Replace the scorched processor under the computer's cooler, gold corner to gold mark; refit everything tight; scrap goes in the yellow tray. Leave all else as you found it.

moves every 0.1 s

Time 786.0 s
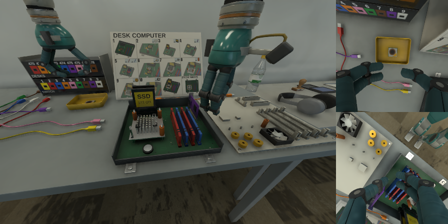C533 R532534308500600500427500432015t500484645i512516646m488516646e599457290 L417527352498600509598500520033t500526630i512476631m488475631e404467273 E492533

R552500509500530500500e538491475
R552500509499529500500e536492473
R553500509499529500500
R552500509500529500500
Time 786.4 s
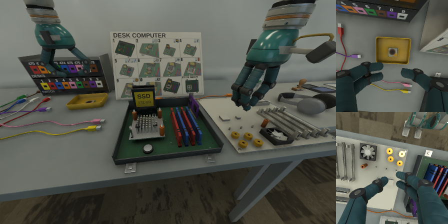C533 R554534312500600500405499470016t500483646i512517647m488516647e615454279 L417527352498600509598500520033t500526630i512476631m488475631e403467273 E492533

R550501509500530500500
R543504508500530500500
R535509507500527500500
R528519505500517499500
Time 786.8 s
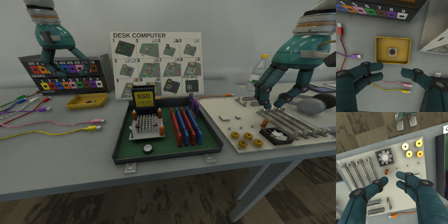C533 R570536315499600500400499507016t500483646i512517647m488516647e624453269 L417527352498600509598500520033t500526630i512476631m488475631e404467273 E492533

R521527504
R511525502
R504518501
R501509500501500500500e498499502
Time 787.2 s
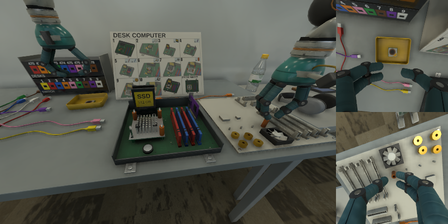C533 R576546316500600499401500512016t500483646i512517647m488516647e625457268 L417527352498600509598500520033t500526630i512476631m488475631e404467273 E492533

Re499498501
R499500500
hold
R500500501
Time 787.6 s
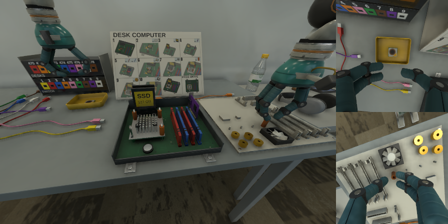C533 R576546316500600500401500513016t500483646i512517647m488516647e625456269 L417527352498600509598500520033t500526630i512476631m488475631e403467273 E492533

R500504500
R500509499
R500511500
R500510500t500505500i500495500m500495500
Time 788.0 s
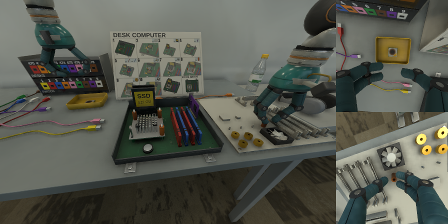C533 R576550316500600500401500512016t500483646i512516647m488516647e624457269 L417527352498600509598500520033t500526630i512476631m488475631e403467273 E492533

R500506500i500494500m500494500
Rt500502499i500498499m500498499
Rt500506498i500495498m500495498
Rt500503499i500497499m500497499
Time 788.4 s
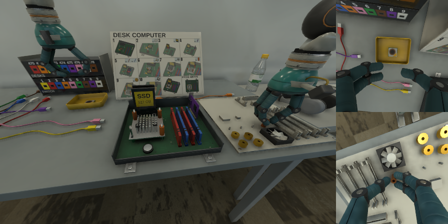C533 R576551316500600500401500512007t500488645i512512646m488512646e624458270 L417527352498600509598500520033t500526630i512476631m488475631e403467273 E492533

Rt500506498i500495499m500495499
Rt500508497i500493498m500493498
Rt500508496m500493497
Rt500507497m500494498
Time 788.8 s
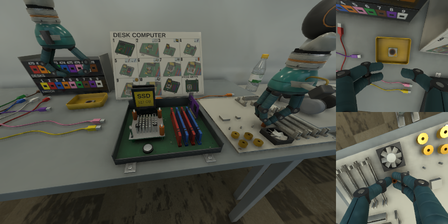C533 R576551316500600500401500512000t500492644i512508645m488509646e624458270 L417527352498600509598500520033t500526630i512476631m488475631e403467273 E492533

R500498500t500503499i500498499m500496499
R501491500m500497499
R500482500t500501500i500499500m500497499
R499470499t500501500i500499500m500498499
